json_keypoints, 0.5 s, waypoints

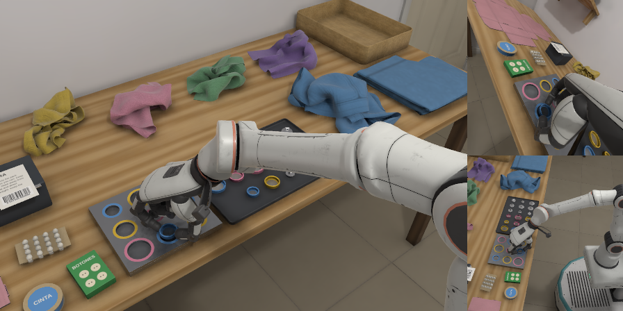R 631 17 796, 0 1 -100, 93 36 0, 17, tips 24 40 154, 24 93 156, 9 64 89, -14 60 80, -31 59 72. Camera 138 383 1529, 50 -57 -65, -74 -67 2
{"arm": {"points": [631.4, 15.6, 916.2, 613.8, 10.0, 796.2, 648.6, 23.3, 796.2], "thumb": [24.5, 39.5, 154.4], "index": [24.3, 92.7, 156.3], "middle": [8.8, 63.5, 89.4], "ring": [-14.5, 60.0, 79.7], "little": [-31.3, 59.4, 72.1]}}

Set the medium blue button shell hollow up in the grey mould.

{"arm": {"points": [631.7, 15.5, 923.9, 611.7, 8.9, 803.8, 651.6, 24.3, 803.9], "thumb": [23.8, 35.5, 154.5], "index": [23.3, 96.7, 156.5], "middle": [8.8, 63.6, 89.4], "ring": [-14.8, 60.4, 79.6], "little": [-30.7, 59.4, 71.9]}}
